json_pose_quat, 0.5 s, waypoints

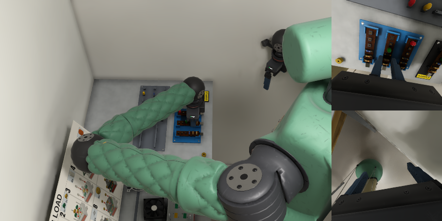R 424 -465 978, 1 1 -100, 1 -100 -1, 110. L 578 -136 888, 0 0 -100, 63 -78 0, 24. Base. Camera -105 630 2359, 44 -40 -80, -73 -68 -6
{"right": {"position": [0.424, -0.465, 0.978], "rotation": [0.004, -1.000, -0.005, -0.004], "gripper": 0.110}, "left": {"position": [0.578, -0.136, 0.888], "rotation": [0.000, -0.943, -0.333, -0.001], "gripper": 0.024}, "base": [0.000, 0.000, 0.000]}

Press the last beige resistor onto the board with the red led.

{"right": {"rotation": [0.005, -1.000, -0.005, -0.004]}, "left": {"position": [0.612, -0.132, 0.910]}}
